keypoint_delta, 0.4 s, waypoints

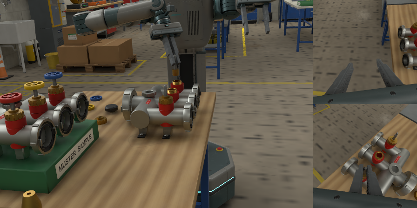R 57 299 1348, 22 80 -56, -93 0 -37, 11. L 390 202 1383, -2 79 -61, -100 0 4, 70. Base. Camera 513, -2 33 94, 100 6 0

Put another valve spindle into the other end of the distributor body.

R505506499489499495508499503 L499500500 B500500500
